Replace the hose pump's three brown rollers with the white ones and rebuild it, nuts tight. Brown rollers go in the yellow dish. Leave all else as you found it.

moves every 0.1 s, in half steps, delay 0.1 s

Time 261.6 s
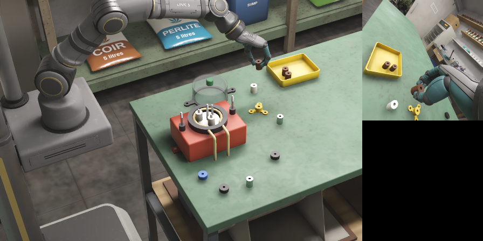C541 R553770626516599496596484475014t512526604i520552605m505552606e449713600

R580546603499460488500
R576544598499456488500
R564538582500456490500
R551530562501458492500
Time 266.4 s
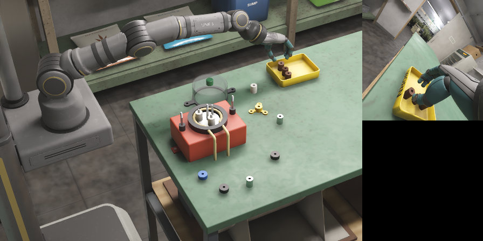C541 R567781647522598502597478507027t513520604i520559605m506559605e461732608

R440494433501542517500
R433502423500542520500
R429508418502542522500
R430514420504542522500
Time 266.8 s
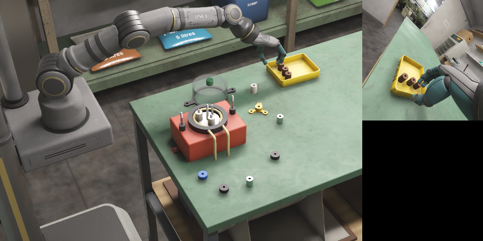C541 R558780636513599498598487485027t513520604i520559605m506559605e456721603

R436514428505540519500
R448514439505540516500
R463510455504536512500
R476508473502528509500
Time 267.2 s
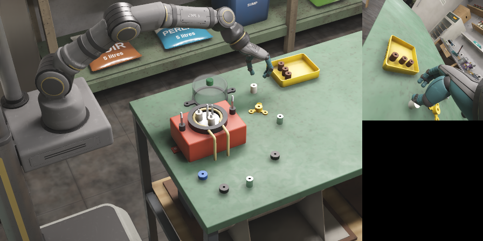C541 R548783625503600500593497463027t513520604i520559605m506559605e452716601

R489504486501518504500
R494500495500510503500
R499500498
hold
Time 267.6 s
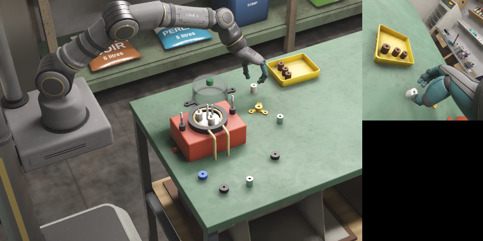C541 R545783622500600500588500453027t513520604i520559605m506559605e452716601

hold
hold
R500516497
R499532496
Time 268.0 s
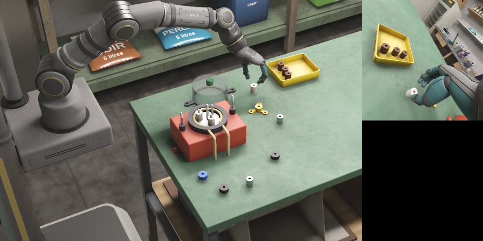C541 R545784622500600500588500453027t513520604i520559605m506559605e452716601

R499544496
R499544496
R499530498
R500516500
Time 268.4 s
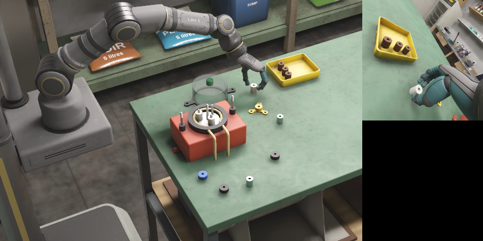C541 R545790622500600500588500453027t513520604i520559605m506559605e453717602

R500506500
Rt500503500i500498500m500497500
Rt500505500i500496500m500495500
Rm500495500
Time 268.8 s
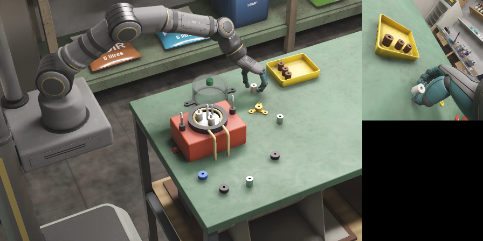C541 R545791622500600500588500453023t513522604i520557605m506557605e453718602

Rt500504500i500496500m500495500
Rt500504500i499496500m500495500
Rt500504500i500496500m500494500
Rt500499500i500495500m500500499
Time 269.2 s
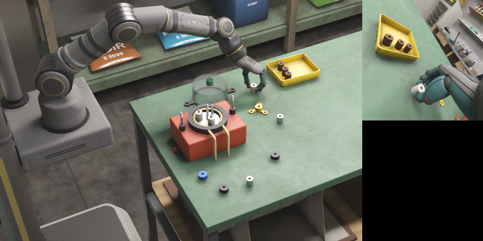C541 R545791622500600500588500453015t513525605i520553605m506552606e453718602

Rt500503499i500499500m500498499
Rt500508498i499499499m499496498
hold
Rt500506498m500497499
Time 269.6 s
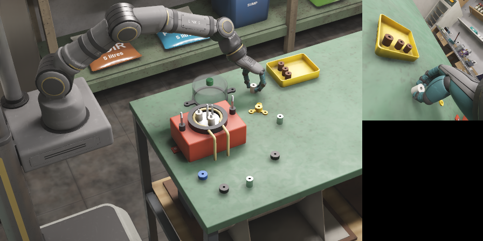C541 R545791622500600500588500453014t513525605i520552605m505552605e453718602

Rt500505499
hold
hold
R496480495500502500500t500506499
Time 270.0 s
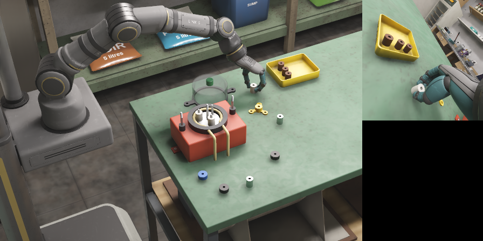C541 R545791622500600500588500453015t513525605i520553605m506552605e453718602

R493460488500504500500i500498500e489482486
R480436470500508500500
R465422449500508500500t500506498
R452414428500510500500m500496499
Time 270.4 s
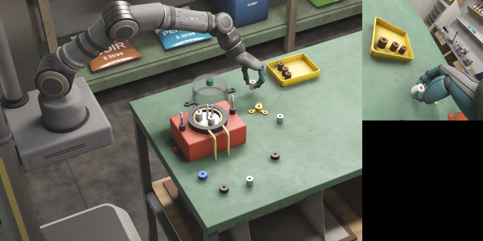C541 R543783618500600500587500450014t513526605i520553605m506552606e450713599

R444412415500510500500i499497499
R438416407500508500500t500507498
R435420403500508500500m499495498
R431424402501508502500
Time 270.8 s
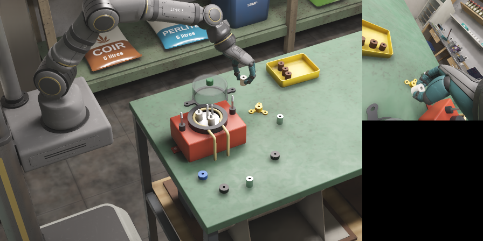C541 R533770604501600500584499446014t513526604i520552605m506552606e437702594

R432428399501508502500
R429434396500510503500
R428440394498510501500
R430450397498510501500
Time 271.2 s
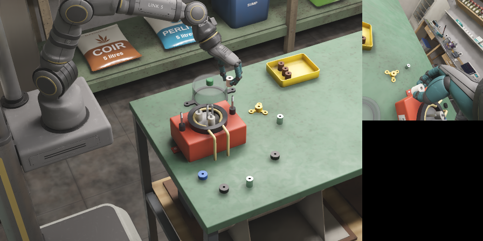C541 R522759587500600500581500442014t513526604i520552605m505552606e423695592

R435464403500510500500
R450492425500510500500
R467520447500510500500
R482538471
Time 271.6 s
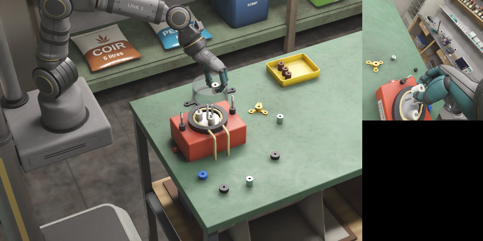C541 R513757573501600500578500437014t513526604i520552605m505552606e414692594

R492542486
R496530495500502503500
R500516500
hold
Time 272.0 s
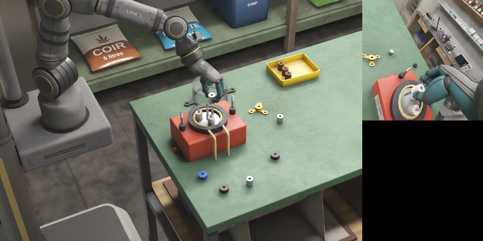C541 R512761572500600500577500436014t513526604i520552605m505552606e415692593

R503502500500500500500t499507498
hold
hold
hold
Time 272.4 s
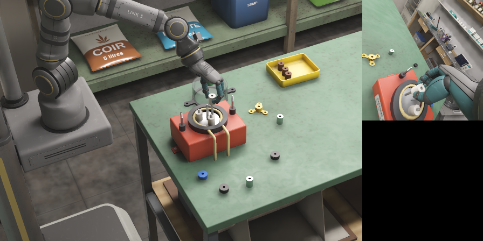C541 R512761572500600500577500436014t513526604i520552605m505552606e415692593

hold
hold
R501500502
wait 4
R502504499
R503506500
R503510500
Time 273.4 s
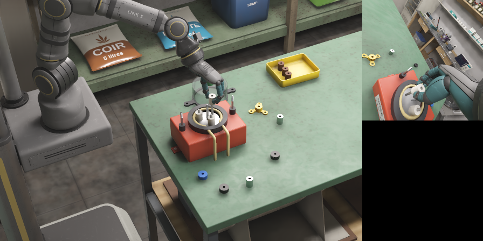C541 R512762572500600500577500436014t513526604i520552605m505552606e415692593

R503512500
R500512500
R500512500
R500512500
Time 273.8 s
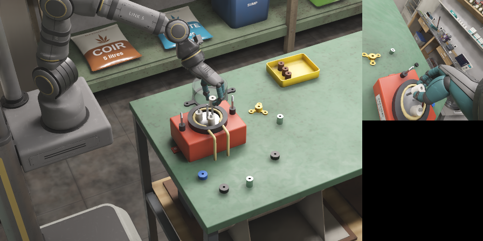C541 R512764573500600500577500436014t513526604i520552605m505552606e416693593

R502514499
R502514499
R502514499
R500514500
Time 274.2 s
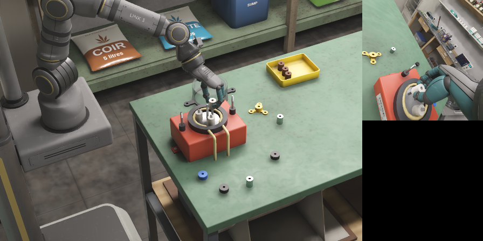C541 R512766572500600500577500436014t513526604i520552605m505551606e416693592

R500514500
R502514499
R502514499
R502514499
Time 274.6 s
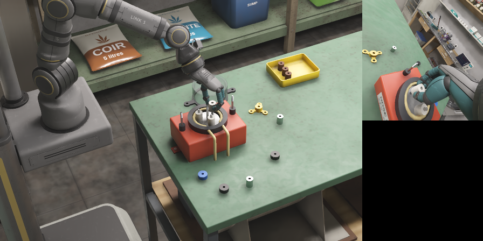C541 R512768573500600500577500436014t513525604i520552605m505551606e417693592

R502514499
R502514499
R500512500
R500512500
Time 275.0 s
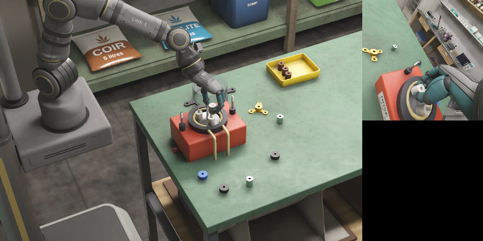C541 R512770572500600500577500436014t513525604i520552605m505551605e418693592

R500512500
R503510500
hold
hold
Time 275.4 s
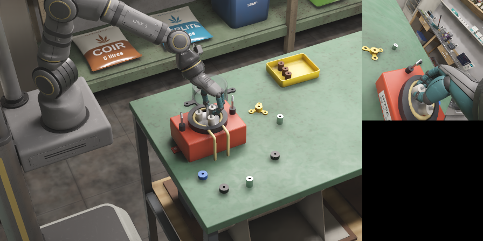C541 R512772573500600500577500436014t512525604i520552605m505551605e419693592

hold
Rt499505499m500498499
Rt500502500i500499500m500499500
Rt500499500i500501500m500501500
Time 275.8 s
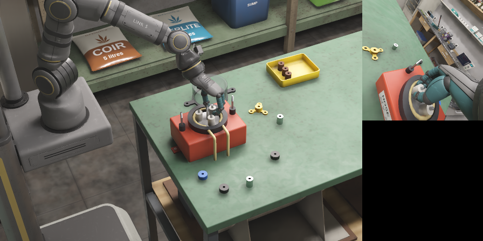C541 R512772572500600500577500436015t512524605i520552605m505551606e419693592

Rt500499500i500502500m500501500
Rt500499500i500503500m500502500
Rt500498500i500504500m500503500
Rt500497500i500505501m500504500
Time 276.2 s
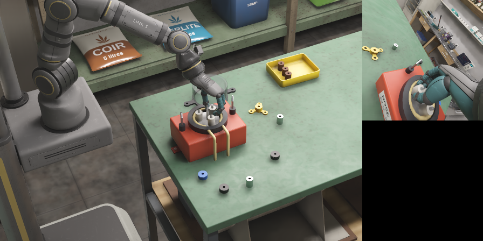C541 R512772572500600500577500436020t512522605i519554605m505554606e419693592

hold
Rt500499500i500504501
Ri500504500
hold
Ri500504500
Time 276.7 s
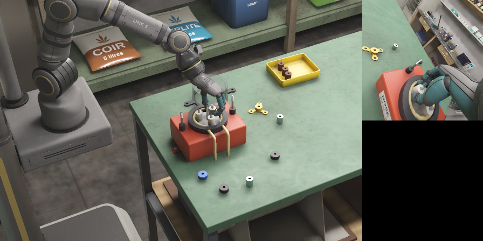C541 R512772573500600500577500436024t512521605i519557605m505557606e419693592

R500498500
R500482500i501502500
R501464502
R506438505i500498500m500501500
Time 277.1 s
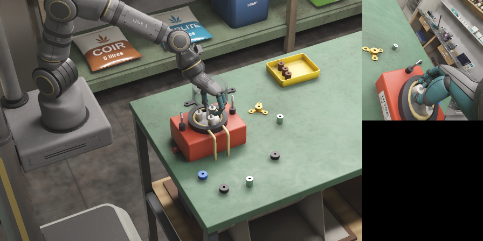C541 R512770573500600500577500436025t512521605i520560605m505557606e418693592

R517422512500498500500
R542428531500496500500
R568448551e543516484
R588482568500496500500
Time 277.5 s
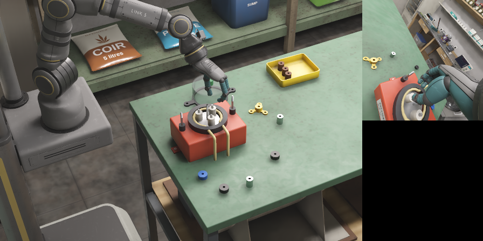C541 R517759577500600500578500437025t512521605i519558605m505558606e419693592

R600508574500496500500
R602534576
R598554574500496500500
R590572570
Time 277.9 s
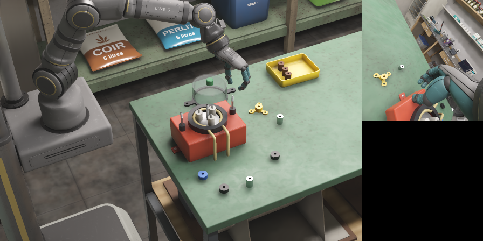C541 R535763590499600500579501439025t512521605i519558605m505558606e435701590

R581586561500496497500
R565598551500496497500
R548602536
R531588524
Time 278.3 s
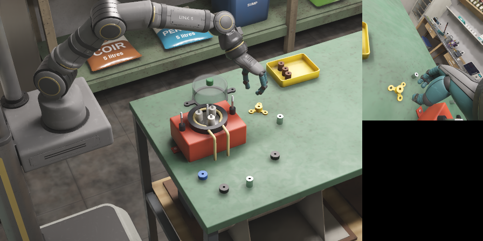C541 R545779598500600500580500440025t512521605i519558605m505558606e448711593

R515570513499498498500
R506542505
hold
hold
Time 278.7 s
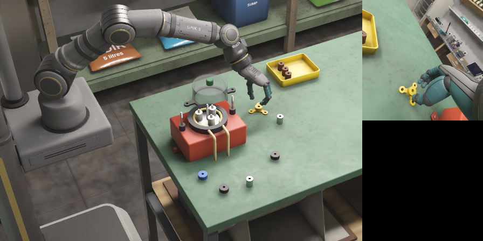C541 R547786599500600500581500441025t512521605i519558605m505558606e451715594

hold
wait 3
R503502500500504500500
R504506499500510500500
R506516501501512502500e513518500
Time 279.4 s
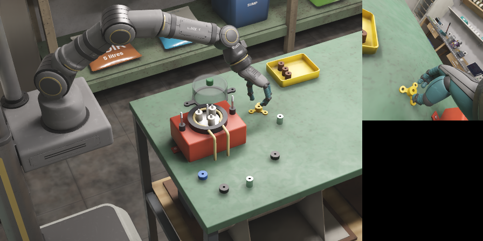C541 R547786599500600500580500440025t512521605i519558605m505558606e451715595

R504526499501512502500
R503534500
R502534499
R501526502
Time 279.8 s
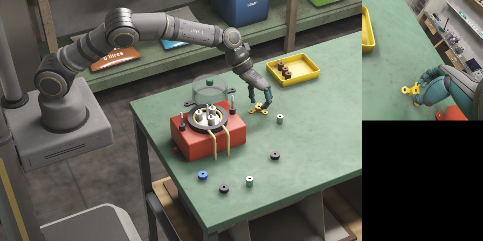C541 R547790599500600500577500436025t512521605i519558605m505558606e454718595

R500514500
hold
Rt501504500i501498500m500497500
Rt501506500i501496500m500495500
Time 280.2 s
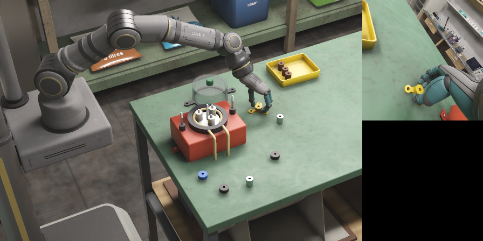C541 R547792599500600500576500436023t512521605i520557605m505557605e454719595

Rm500495500
Rt500500499i500496500m500495500
Ri500496500m501500500
Ri500496500m500501500
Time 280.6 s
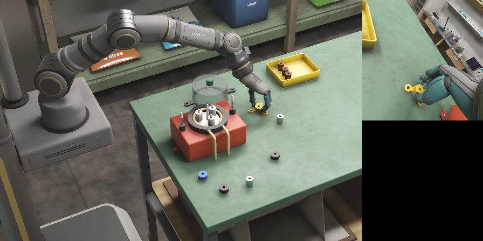C541 R547792599500600500576500436018t513522604i520552605m505552605e454719595

Rt500501500i500495500
Ri499500500m500500501
Rt501506499i499499499m500498500
hold
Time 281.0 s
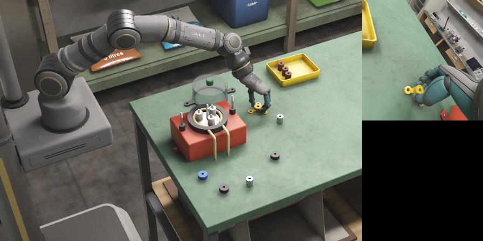C541 R547792599500600500577500436017t513522605i520551605m505552605e454719595

Rt501507498i500497499m500497499
Rt500506499
hold
Rt499504499i499498500m500498500
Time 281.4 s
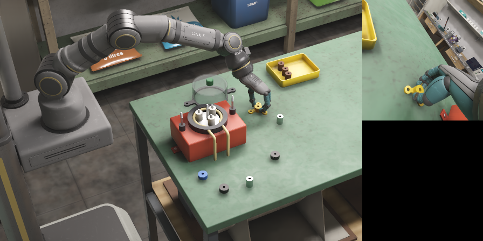C541 R547792599500600500577500436016t513523604i520550605m505551605e454719595

Ri499499500
hold
Rt500505499
R500496500t500506499i500498499
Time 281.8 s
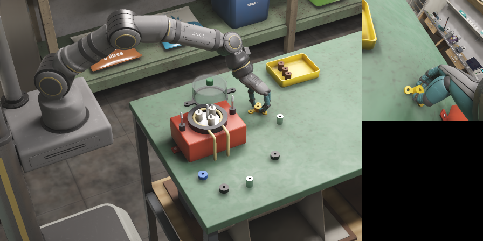C541 R547792599500600500577500436016t512522604i520550605m505551605e454719595

R500486500
R500476500t500505499
R500470500t500504499i500499500
R500474500
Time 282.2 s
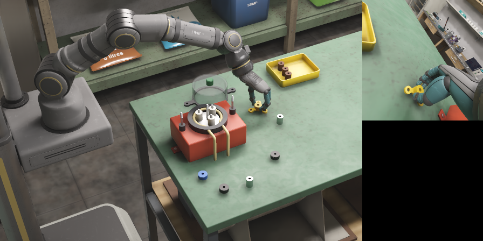C541 R547789599500600500576500436016t512523604i520551605m505552605e453718595

hold
hold
hold
hold
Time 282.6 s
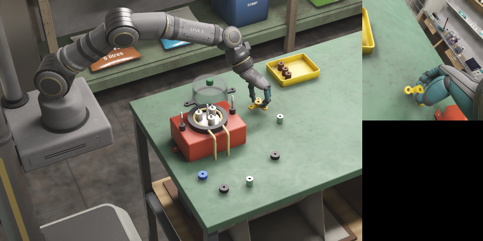C541 R547788599500600500577500436016t512523604i520551605m505552606e453717595

R499478498500502500500
R498456497500506500500
R490424490500512500500
R481400485500516500500
R464384473500520500500
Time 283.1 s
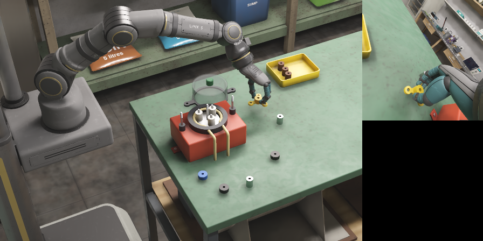C541 R547780598500600500574500433016t512523604i520551605m505552606e451714595

R448382459500522500500
R431390444500524500500
R418404434500524500500
R407422426500526500500t501505499i499498499m500497498e415440482
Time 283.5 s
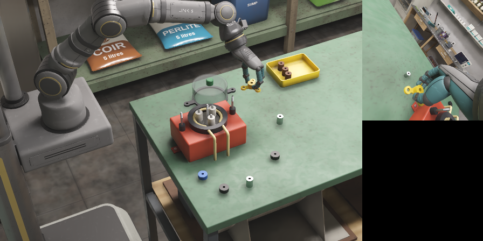C541 R538762591500600500565500424016t512523604i520551605m505552606e441705594

R400440420498526501500m500496498
R394460415498528501500
R393478414500530503500m500497499
R403502421501534502500
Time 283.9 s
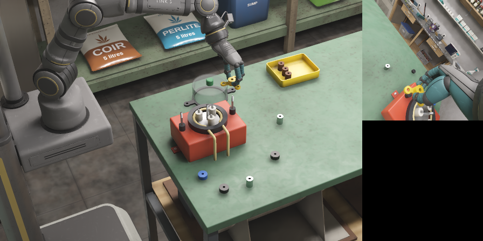C541 R522753578501600500554499416016t513523604i520551605m506551605e426696592

R418520434501534502500
R446532456498528501500
R470532475498520501500
R489524489t499504499i500499500m500498499
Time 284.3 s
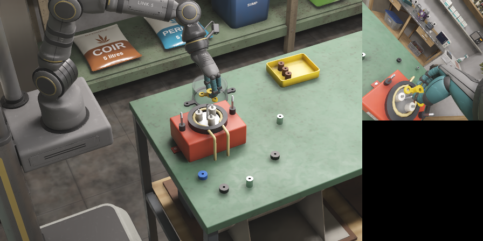C541 R510755569500600500538500408016t513523604i520551605m506551605e420694593

hold
hold
hold
hold
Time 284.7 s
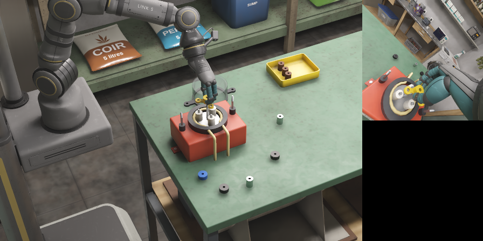C541 R509758568500600500535500406016t512523604i520551605m506552605e420694593

R500500500
R500502500
R500506500
R501508502
R501512502
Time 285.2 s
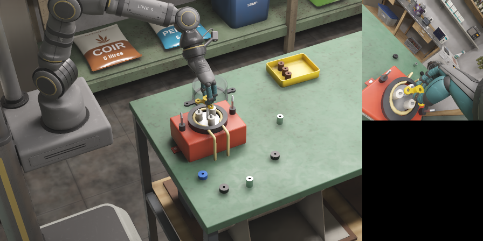C541 R509758568500600500535500406016t512523604i520551605m506552605e420694593

R501512502
R502514499
R502514499
R502514499
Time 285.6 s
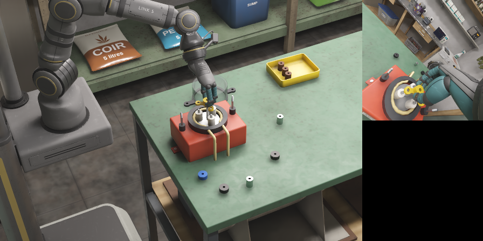C541 R509761568500600500535500406016t512523604i520551605m506552605e421694593

R500512500
R500512500
R500512500
R501514502t501504500m499497499
